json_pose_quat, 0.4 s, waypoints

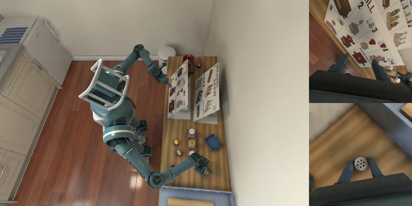R 552 -458 836, 31 -32 -90, -70 -72 2, 45. L 419 160 1103, 42 -7 -90, 41 -87 27, 70. Base. Camera 296 -589 2192, 0 49 -87, 98 -18 -10
{"right": {"position": [0.552, -0.458, 0.836], "rotation": [0.093, 0.903, -0.365, 0.208], "gripper": 0.045}, "left": {"position": [0.419, 0.160, 1.103], "rotation": [0.090, 0.946, 0.238, 0.202], "gripper": 0.070}, "base": [0.000, 0.000, 0.000]}

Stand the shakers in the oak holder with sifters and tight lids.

{"right": {"position": [0.552, -0.458, 0.837], "rotation": [0.093, 0.903, -0.365, 0.207], "gripper": 0.001}}
